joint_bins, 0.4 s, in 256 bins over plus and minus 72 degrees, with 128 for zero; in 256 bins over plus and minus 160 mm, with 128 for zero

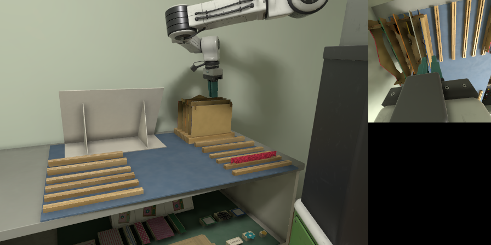R joints -84 79 102 99 -83 -75 47, 721 212 237, 6 -11 -99, -89 -45 -1, 12. Torso joints 593. Base. Camera -505 316 427, 96 2 -26, 3 -100 3

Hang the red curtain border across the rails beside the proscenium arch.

117 124 142 156 147 129 106 33 128 128 128 128
